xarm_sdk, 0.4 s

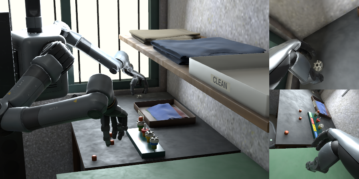R 137 -467 135, -1 -2 -100, 82 58 -2, 46, tips 16 16 124, 26 78 124, 6 78 124, -13 40 66. L 703 295 37, -1 0 -100, -100 2 1, 56, tips 17 -10 124, 27 -83 124, 6 -83 125, -13 -40 67. Base. Camera -443 -1588 633, 49 83 -26, 86 -51 -1
right.set_servo_cartesian([137.0, -466.5, 135.5, -179.0, 0.9, 125.4])
right.set_gripper_position(404)
right.move_thumb(16.4, 15.7, 123.6)
right.move_index(26.4, 78.0, 124.2)
right.move_middle(5.6, 77.7, 124.2)
right.move_ring(-13.1, 40.1, 66.3)
left.set_servo_cartesian([703.3, 294.5, 36.7, 179.3, 0.1, -91.1])
left.set_gripper_position(495)
left.move_thumb(16.9, -10.4, 123.6)
left.move_index(26.8, -82.6, 124.4)
left.move_middle(5.6, -83.2, 124.7)
left.move_ring(-13.1, -40.2, 66.5)
base.move(0.0, 0.0, 0.0)

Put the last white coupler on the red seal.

right.set_servo_cartesian([137.4, -466.8, 135.2, -179.0, 0.9, 125.4])
right.set_gripper_position(403)
right.move_thumb(16.4, 15.5, 123.6)
right.move_index(26.6, 78.7, 124.1)
right.move_middle(5.6, 78.4, 124.2)
right.move_ring(-13.2, 40.4, 66.0)
left.set_servo_cartesian([704.0, 293.5, 22.5, 179.9, 0.3, -91.0])
left.move_thumb(16.8, -10.8, 123.6)
left.move_index(27.3, -82.6, 125.2)
left.move_middle(5.6, -83.1, 124.7)
left.move_ring(-13.3, -40.2, 66.6)
